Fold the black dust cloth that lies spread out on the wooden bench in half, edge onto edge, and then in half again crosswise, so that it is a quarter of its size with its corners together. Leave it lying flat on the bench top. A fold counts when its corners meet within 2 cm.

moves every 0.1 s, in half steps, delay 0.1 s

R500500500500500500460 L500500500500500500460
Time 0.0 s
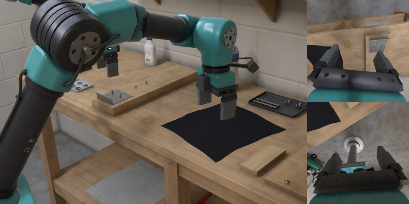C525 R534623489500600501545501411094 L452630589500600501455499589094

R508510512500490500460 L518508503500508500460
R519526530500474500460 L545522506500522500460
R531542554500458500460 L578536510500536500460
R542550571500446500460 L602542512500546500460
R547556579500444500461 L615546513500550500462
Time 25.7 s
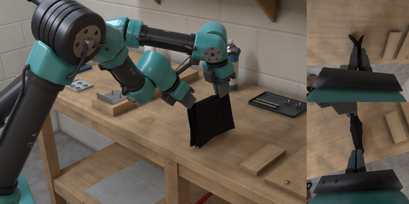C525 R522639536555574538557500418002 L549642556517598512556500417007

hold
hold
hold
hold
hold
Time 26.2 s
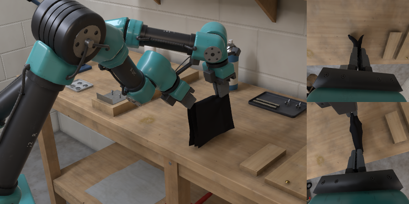C525 R522639536555574538557500418002 L549642556517598512556500417007

hold
hold
hold
hold
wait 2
R494510511497500497500 L493508508497500497500
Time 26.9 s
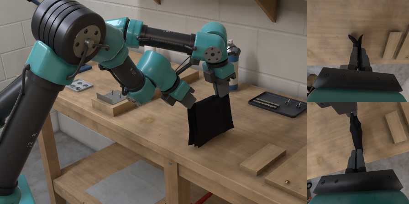C525 R522639536555574538557500418002 L549642556517598512556500417007

R483518522492500493500 L483516522492498493500
R467514543483500487500 L469514544483498487500
R454506560478498483500 L454506560478500485500
R444504575477498483500 L444500577477498483500
R441504578477500481500 L441502578475498480500
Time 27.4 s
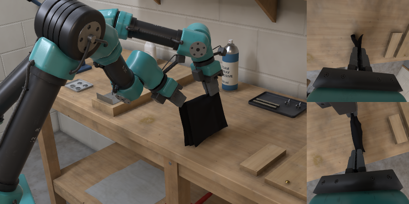C525 R514642547562573529557483419002 L540645567527596499556484419007

R438512581475500480500 L440512582475498480500
R438528580475498482500 L440526580475498482500
R443548573478498483500 L443546573478500485500
R448566564484498486500 L450564565483500487500
R455578558490498492500 L457576559492498493500
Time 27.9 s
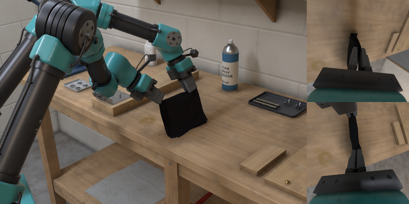C525 R498650568574566514552458426002 L524653588542588479552457426007

R459582553 L458582555
R464570544 L462572544
R469560538 L468558539
R476540530 L476540530500498500500
R484528520500498500520 L483528522499498502515
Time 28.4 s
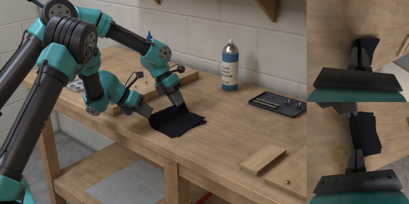C525 R487669581575565513552454428002 L514672600545587478552455428007

R490512509
L499502504
R500498500
hold
hold
hold
